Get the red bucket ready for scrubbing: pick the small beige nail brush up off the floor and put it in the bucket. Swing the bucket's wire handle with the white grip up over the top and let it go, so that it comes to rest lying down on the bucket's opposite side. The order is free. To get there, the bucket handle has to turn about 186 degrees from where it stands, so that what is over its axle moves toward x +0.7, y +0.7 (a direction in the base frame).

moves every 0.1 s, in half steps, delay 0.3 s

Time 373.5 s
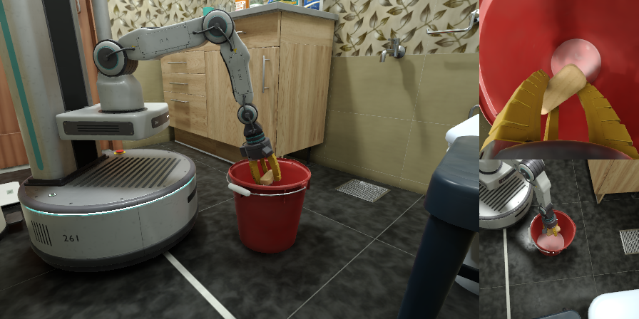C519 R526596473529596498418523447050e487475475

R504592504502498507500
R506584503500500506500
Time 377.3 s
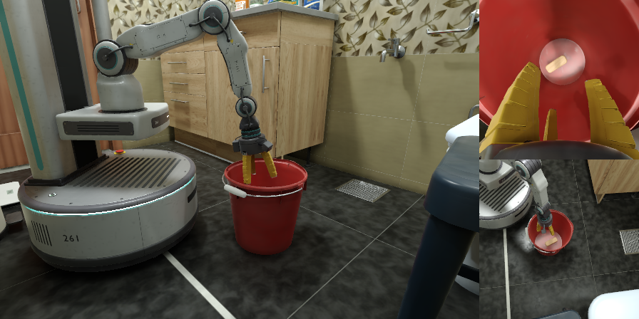C519 R516587467517599498432510428080e485467472

R458484451499504501500
R463502455499506501500
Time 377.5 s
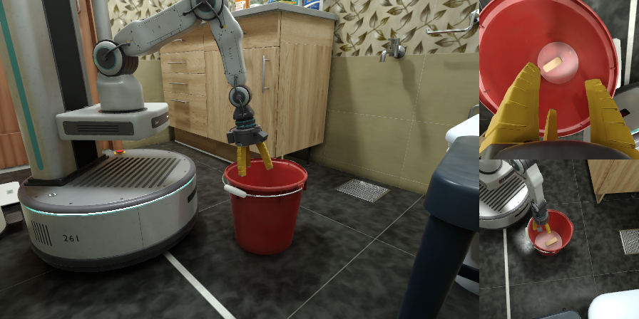C519 R512579463517598497433510427080e481458469

R470512465
R478514473500504500500
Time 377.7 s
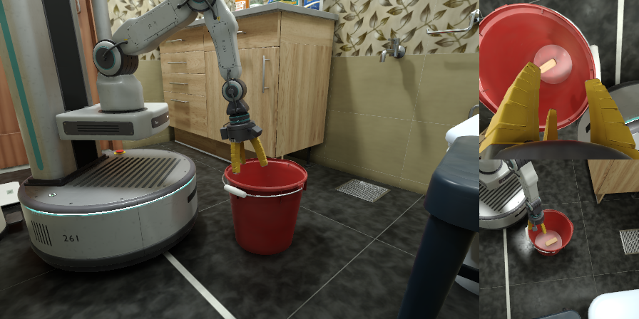C519 R507576457517598496432509428080e478453465

R488510483
R493506490
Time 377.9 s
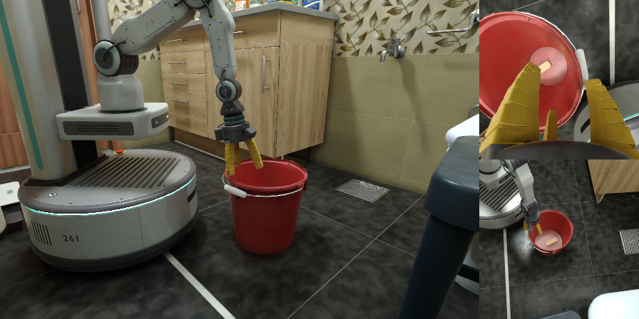C519 R503577453517599495430508429080e476452461

R496502496500500500500
hold
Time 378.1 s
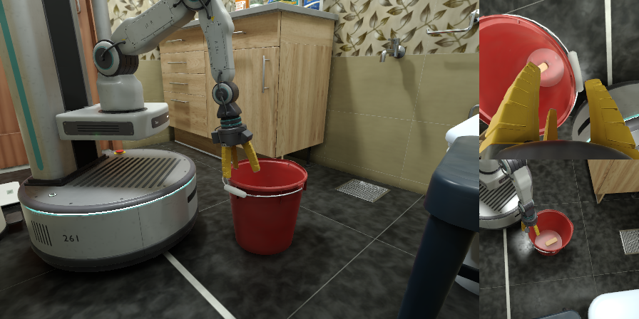C519 R501578451517598495429508430080e476453459

hold
R491506489500502500500
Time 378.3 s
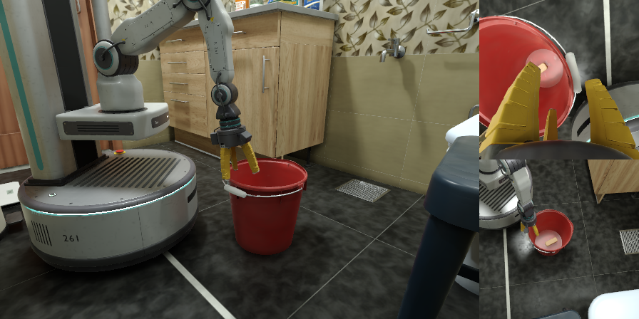C519 R501579450517598495429508430080e476454458

R486516480
R491534483500502500500
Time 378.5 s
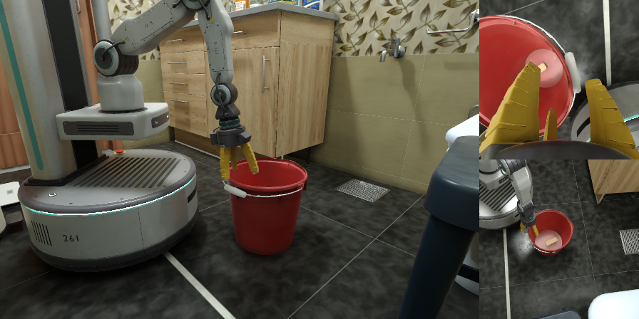C519 R501579450517598495429508430080e476454458

R504550490
R508556494
